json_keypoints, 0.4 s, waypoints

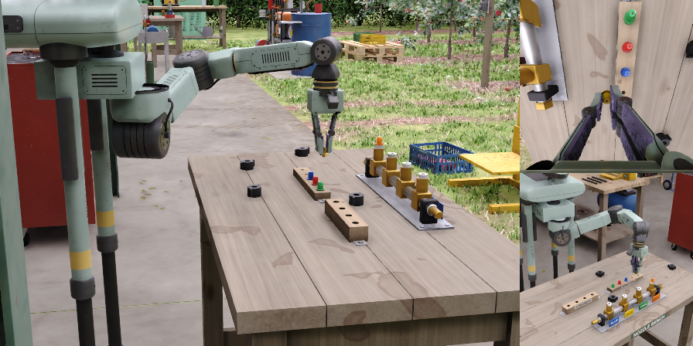R 663 238 100, -1 0 -100, -99 -16 1, 12. Base. Camera 473 -1619 518, 1 97 -26, 100 -1 -1
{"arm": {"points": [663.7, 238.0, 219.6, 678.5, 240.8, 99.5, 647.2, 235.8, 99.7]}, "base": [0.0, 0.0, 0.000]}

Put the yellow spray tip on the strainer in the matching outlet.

{"arm": {"points": [724.1, 164.7, 248.8, 738.8, 166.8, 128.8, 710.3, 162.3, 128.7]}, "base": [-0.2, -0.1, 0.000]}
